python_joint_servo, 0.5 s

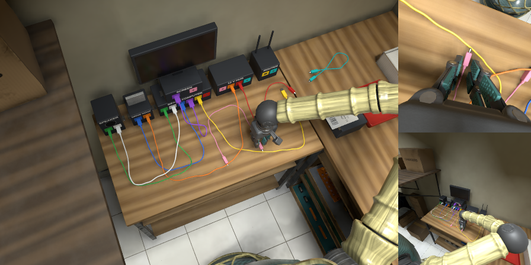R joints 129 48 36 124 -79 -59 -120, 599 -253 30, -1 0 -100, -1 100 0, 21. Torso joints 534. Camera 206 136 1320, 36 -13 -92, -36 -93 -1
arm.servo_j([2.258, 0.840, 0.628, 2.171, -1.387, -1.021, -2.086])
arm.gripper.move(0.021)
torso.move(0.534)

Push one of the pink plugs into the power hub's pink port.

arm.servo_j([2.232, 0.841, 0.628, 2.170, -1.412, -1.009, -2.068])
